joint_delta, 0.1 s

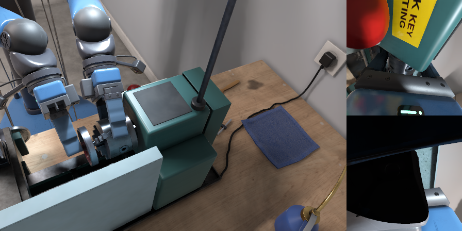R joints -22 27 74 -21 -48 -63, 745 -8 199, 84 5 -55, 55 0 84, 9. L joints -12 23 81 -3 -49 -81, 744 77 199, 82 -14 -56, 57 0 82, 81. Torso joints 818. Camera 1053 -46 682, -48 41 -78, 50 85 14

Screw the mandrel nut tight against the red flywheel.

R533590440652320403491 L500500499500500500490
